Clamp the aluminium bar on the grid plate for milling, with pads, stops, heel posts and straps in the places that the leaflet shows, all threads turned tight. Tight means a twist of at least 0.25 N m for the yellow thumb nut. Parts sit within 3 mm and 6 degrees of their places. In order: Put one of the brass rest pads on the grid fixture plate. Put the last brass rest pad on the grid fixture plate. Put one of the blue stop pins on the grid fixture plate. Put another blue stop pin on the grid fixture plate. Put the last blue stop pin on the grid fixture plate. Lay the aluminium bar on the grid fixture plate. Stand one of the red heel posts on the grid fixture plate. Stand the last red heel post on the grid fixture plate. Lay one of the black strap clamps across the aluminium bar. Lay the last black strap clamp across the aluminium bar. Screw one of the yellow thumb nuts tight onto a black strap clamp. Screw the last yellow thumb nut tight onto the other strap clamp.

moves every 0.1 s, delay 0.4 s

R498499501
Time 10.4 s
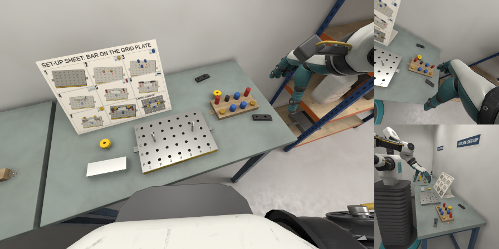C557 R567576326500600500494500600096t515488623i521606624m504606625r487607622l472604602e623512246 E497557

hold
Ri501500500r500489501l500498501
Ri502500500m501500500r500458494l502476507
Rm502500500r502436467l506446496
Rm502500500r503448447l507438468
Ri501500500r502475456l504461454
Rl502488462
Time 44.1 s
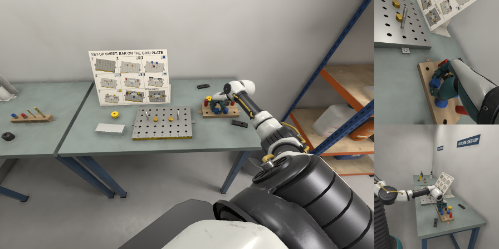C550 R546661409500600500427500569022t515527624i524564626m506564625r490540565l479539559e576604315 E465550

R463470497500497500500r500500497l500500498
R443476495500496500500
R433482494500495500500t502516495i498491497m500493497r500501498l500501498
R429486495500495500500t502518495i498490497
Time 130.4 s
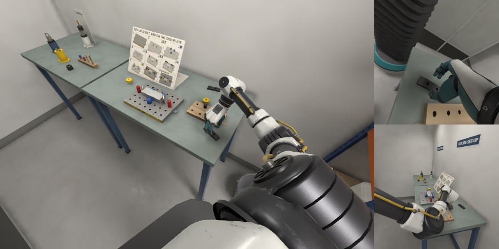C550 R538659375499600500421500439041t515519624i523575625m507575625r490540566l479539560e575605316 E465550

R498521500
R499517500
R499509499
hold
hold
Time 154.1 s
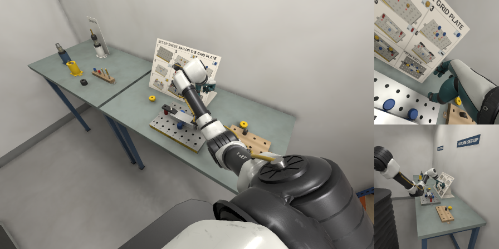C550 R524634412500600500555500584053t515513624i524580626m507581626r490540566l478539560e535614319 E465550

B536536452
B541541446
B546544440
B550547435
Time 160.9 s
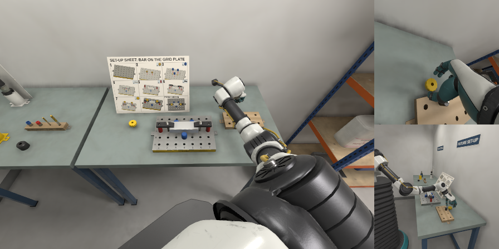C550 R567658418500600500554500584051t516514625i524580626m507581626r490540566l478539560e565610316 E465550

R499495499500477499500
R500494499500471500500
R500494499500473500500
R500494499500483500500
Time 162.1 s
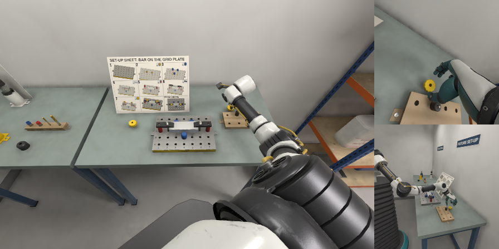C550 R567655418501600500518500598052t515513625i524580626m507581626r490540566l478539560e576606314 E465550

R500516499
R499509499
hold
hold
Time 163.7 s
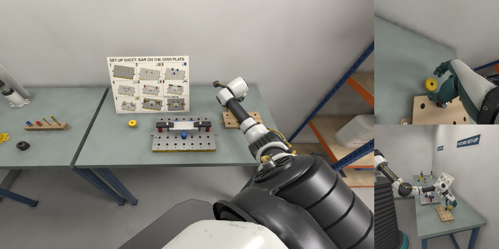C550 R567658418500600500549500587052t515514624i524580626m507581626r490540566l478539560e566610316 E465550

R500492498499504499500
hold
R500496498500500500500
hold
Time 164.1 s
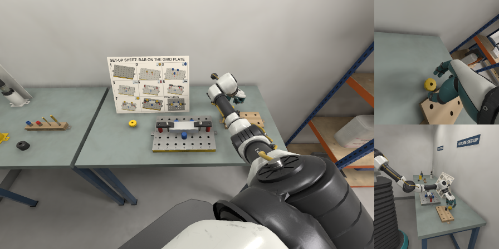C550 R567657418499600500583500556052t515513624i524580626m507581626r490540566l478539560e554609322 E465550

hold
hold
R499508499
R499518500
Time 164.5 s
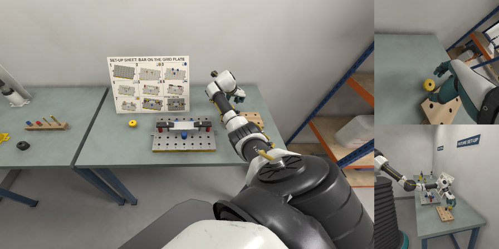C550 R567656418500600500585500553052t515513624i524580626m507581626r490540566l478539560e552608323 E465550

R499521499500501500500
R500516499
R500508499
R500502498
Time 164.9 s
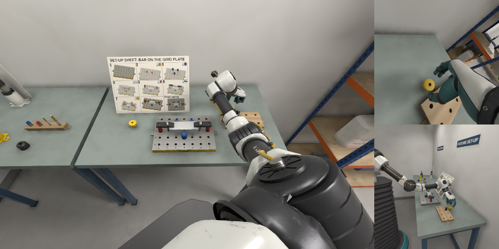C550 R568656418500600500585500553052t515513624i524580626m507581626r490540566l478539560e552608323 E465550

hold
hold
hold
hold
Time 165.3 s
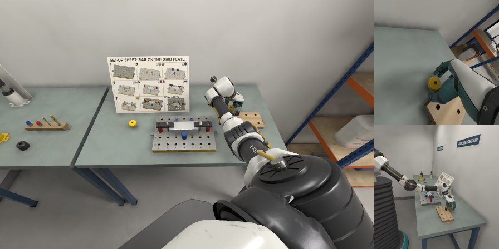C550 R567664418500600499585500553052t515513624i524580626m507581626r490540566l478539560e549608324 E465550

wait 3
Rt500512500i500487500m499487500
hold
Rt500512500i499487500m500487500
Rt500501500i499496499
Rt500504499i499496499m500497499
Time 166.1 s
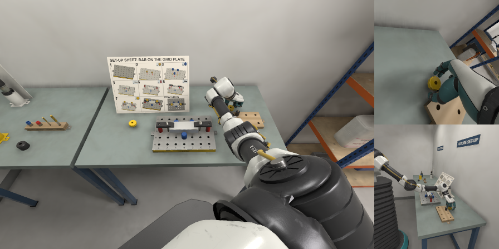C550 R568664418500600500585500553052t515513624i524580626m507581626r490540566l478539560e549608324 E465550

R500498498t501513497i499493498m500495497r500500497l501500498
Rt502521494i499491497m499493496
Rt502521494i499490497m500492496r500500497l501500497
R500490499t502521495i499488497m500490497r500500497l501500497
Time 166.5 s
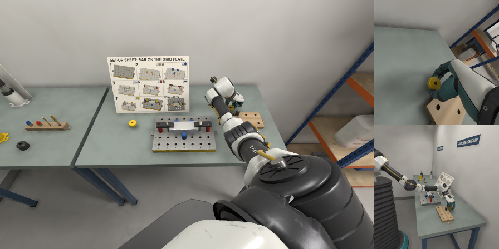C550 R568664418500600500585500553033t515521625i524569626m506569626r490540566l478539560e549608324 E465550

R500478499t501520495r500500497
R493468495501495500500r500500497l501500498
R480467488500487500500r500500497l500500498
R467470481500478500500
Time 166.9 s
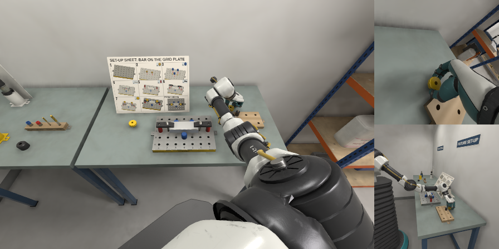C550 R568664418500600500585500553031t515523624i524568625m506569625r490540563l479539558e549608324 E465550

R456475477500471500500r500501497l500500498
R448479473500467500500
R444481471499465500500
R443483471499465501500t503521495r499501499l500501499
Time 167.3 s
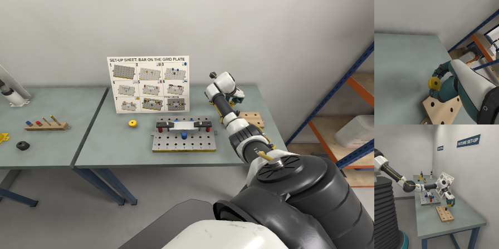C550 R565655417500600500581500559030t515523624i525568626m507569625r490540560l479539555e554610320 E465550

R443485472499465501500
R443486472500466501500
R442486472500465501500r500501499l500501499
R443487472500465501500
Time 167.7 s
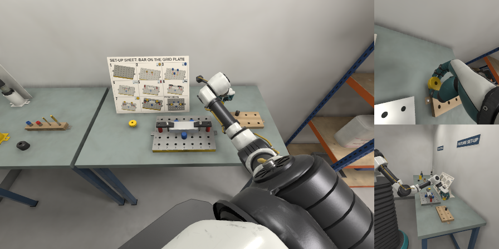C550 R546646407501600501550499587030t515523624i525567626m507569625r490541557l479539553e561616311 E465550

R442488471499464501500
R441488471499465501500
R443489472500466501500
R444490473500466501500
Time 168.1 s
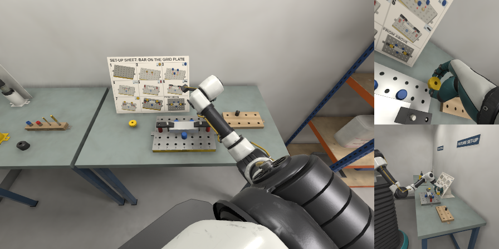C550 R524641397500600501506499600030t515523624i525568626m507568625r490542557l478540552e559621305 E465550

R449492475500469500500
R456494478500474500500
R466498482500481501500
R478501488500489501500
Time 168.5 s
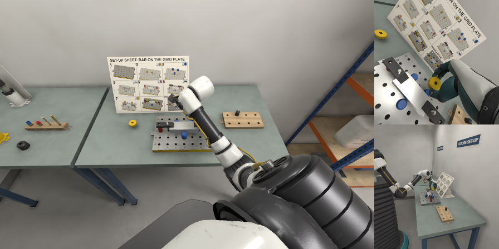C550 R502637386500600500459500591030t515523624i525568626m507568625r490542556l478541551e548625302 E465550

R489504494
R496504498
R500503499499500500500
hold
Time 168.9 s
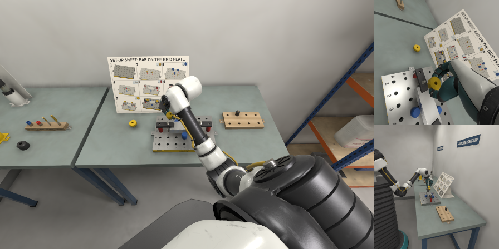C550 R485635377500600500429500571030t515523624i525568626m507568625r490542556l478541551e535627300 E465550

hold
hold
R499499499501500500500
R498501499
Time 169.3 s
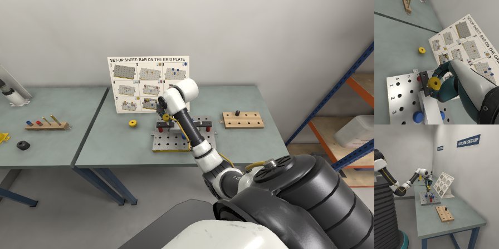C550 R482637376500600500427500568030t515523624i525568626m507568625r490542556l478541551e532627299 E465550

R498503499
R498503499
R499504499
R500504498
R500504498
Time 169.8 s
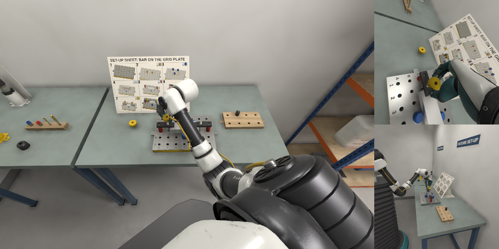C550 R482638376500600500426500568030t515523624i525568626m507568625r490542556l478541551e532627299 E465550

R500503498
R500504499
R500504499
R500504499
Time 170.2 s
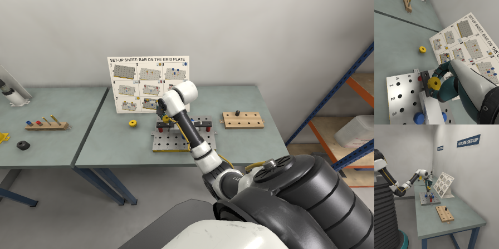C550 R481640376500600500426500568030t515523624i525568626m507568625r490542556l478541551e532628298 E465550

hold
R500498498
hold
hold
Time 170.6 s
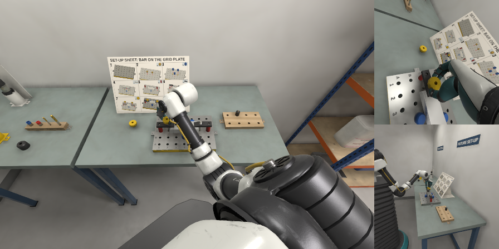C550 R482642376500600500426500568030t515523624i525568626m507569625r490542556l478541551e533628297 E465550

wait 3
R499497498t502516496i498491498m499491497r500501500
R497497497t501506499i499496499m500497499
R488498494t500499500i500501500m500501500r500499500
R480500489t500497500i500503500m501503500r500499500
R488500482t501496500i501506500m500505500
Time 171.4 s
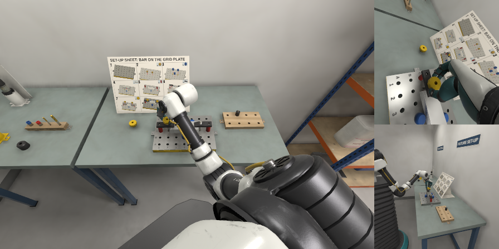C550 R482642376500600500426500568030t515523624i525568626m507569626r490542556l478541551e533628297 E465550

R508499483500500499500t501495500i500509500m500508500r500498502l501498502
R528499502t500497500m500506500r500499506l501498505
R534499525i499504500m500503500r500499506l500500504
R519499534m499497499l500500503
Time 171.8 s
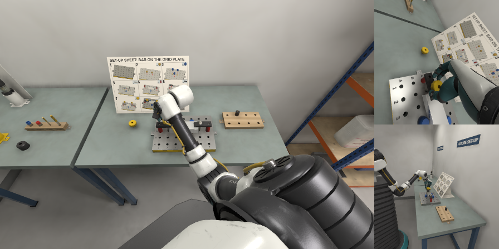C550 R477643373499600500426500568036t515519624i525569626m507571626r490542556l478541551e528628295 E465550

R495499525m499494499r500500502l500500502
R471498498i498495499m499499499r500500502
R464497473501500500500i499499500r500500502l500500502
R482498463r500500502
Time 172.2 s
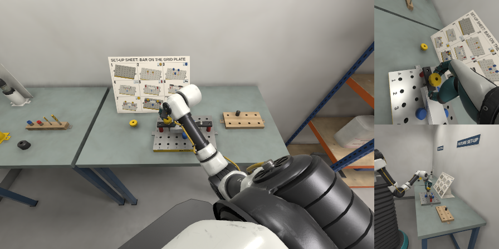C550 R487643377500600500426500567050t515516624i526582626m507579626r490540562l478540555e538628297 E465550

R506498472t505505500r500500502l500500502
R529499501t502503500
R535499526t500501500
R519500535m500496500l501500501
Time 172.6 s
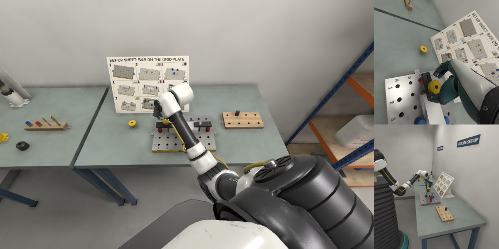C550 R477643374500600500426500568049t513513624i523577625m506577625r490540564l478539558e528627296 E465550

R496500526m500494500
R471498498i500496499m500498500
R464497472i500499500m499500500
R482497463m500501500
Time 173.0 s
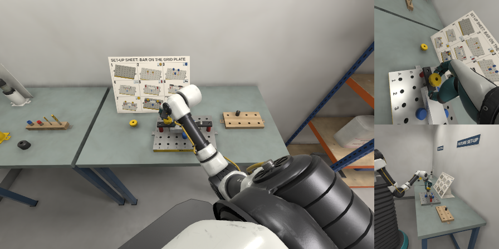C550 R486643377500600501426500567049t515517624i525582626m506579625r490540566l478539559e538628297 E465550

R506497473t505505500
R529499501
R535500526
R520500535
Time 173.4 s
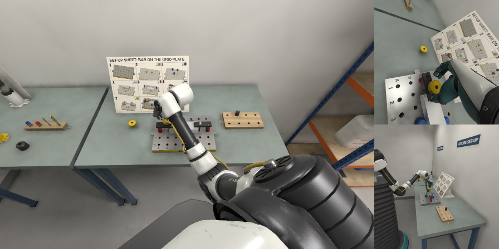C550 R477643374500600500426500567048t512513624i524577625m506576625r490540566l479539560e528628296 E465550

R495500525m499494499
R471498497i499496499m500498500
R464497472i500499500
R482497463
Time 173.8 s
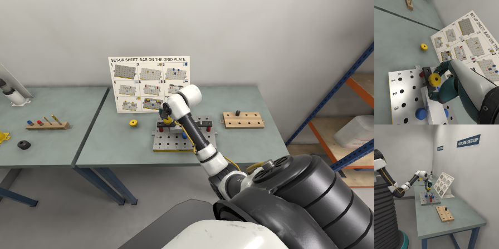C550 R487643377500600501426500567049t515517624i525582626m507579626r490540566l479539560e538628297 E465550

R506498473m500501500
R529499502
R535500526
R519500535
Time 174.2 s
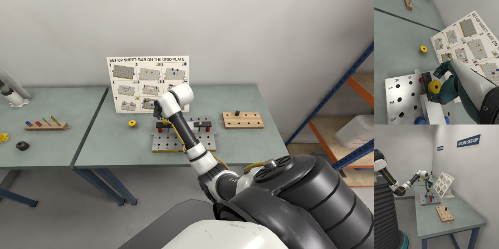C550 R477643374500600500426500567048t513514624i523576625m506576625r490540566l479539560e528628296 E465550

R495500525m499494499
R471498497i499496499m500498500
R464497472i500499500
R482497463
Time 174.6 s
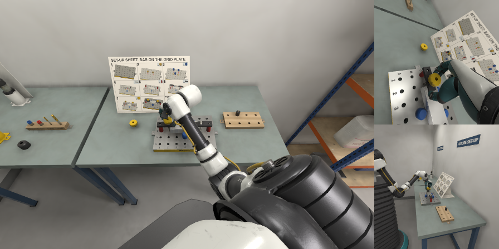C550 R487643377500600501426500567049t515517624i525582626m507579626r490540566l479539560e538628297 E465550

R506497473i500501500m500501500
R529499501t501502500
R535500526
R519500535
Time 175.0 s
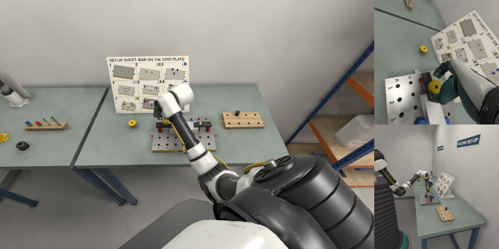C550 R477643374500600500426500568048t513513624i524576625m506576625r490540566l479539560e528628296 E465550

R496500526i499496500m499494499
R471498497i499496500m500498500
R464497472i500499500
R481497463
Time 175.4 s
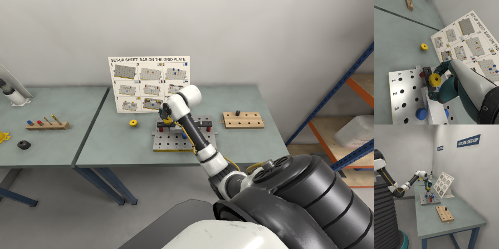C550 R486643377500600501426500567049t515517624i525582626m507579626r490540566l479539560e538629297 E465550

R506498473
R529500501
R537500524
R529499526
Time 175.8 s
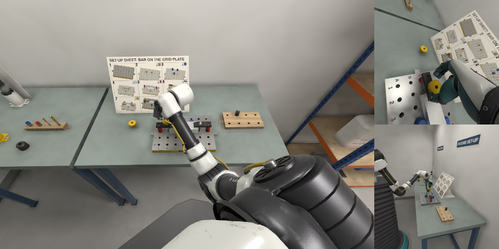C550 R477643374500600500426500568048t513513624i524577625m507576625r490540566l479539560e528628296 E465550

Rm499494499
Ri499493500m499499500
R498498497i499494500
hold
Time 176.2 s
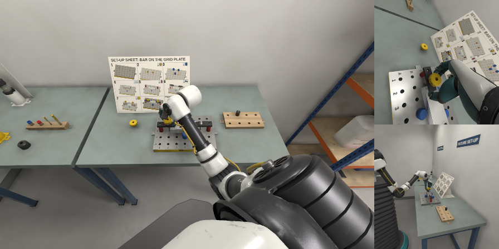C550 R487643377500600501426500567049t515517624i525583626m507579626r490540566l479539560e538629297 E465550

Ri500494499
R494498503
R486498511i501494499
R474498504
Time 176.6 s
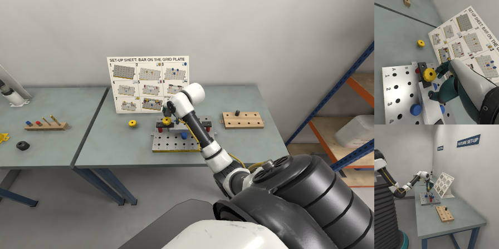C550 R488643378500600500427500568046t515517624i523579626m506577626r490540566l479539560e541627299 E465550

R465498483i501501500
R473499467i500503501
R494498466i500504501
R519498486
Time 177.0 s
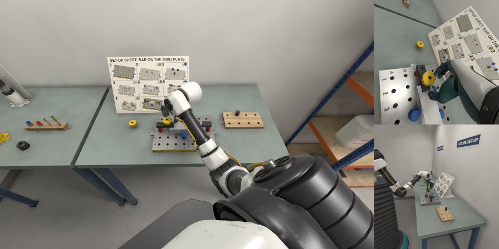C550 R485643381500600500427500568043t515517624i523573625m506577626r490540566l479539560e537627300 E465550

R535499515i500501500
R528499532
R507500532
R482499512i498494499m500498499
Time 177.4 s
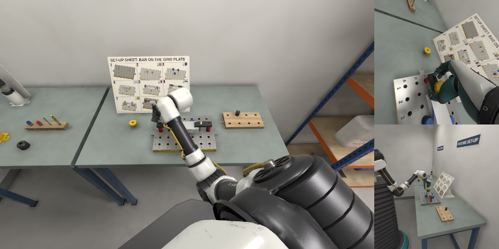C550 R479643371500600501426500568045t515516624i524576626m506577626r490540566l479539560e528629293 E465550

R464497483
R471497465i500499500
R493497465i500501500
R519498486
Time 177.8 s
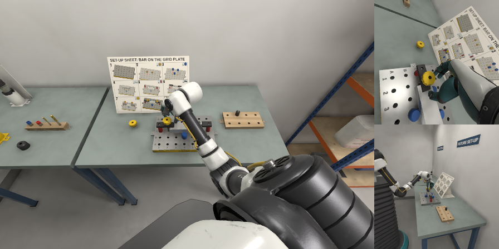C550 R485644381500600500426500568045t515517624i524577626m506577626r490540566l479539560e538627300 E465550

R535500516
R528500532
R508500533
R482499512i499494500
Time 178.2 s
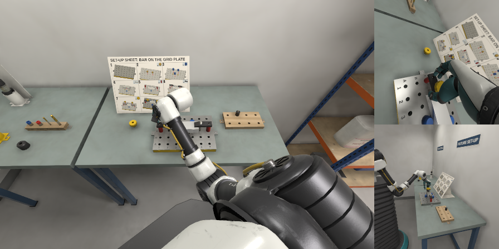C550 R479643371500600501426500568045t515516624i523576625m506576625r490540566l479539560e528629293 E465550

R464497483i500498500
R471498465
R493497465
R519498486
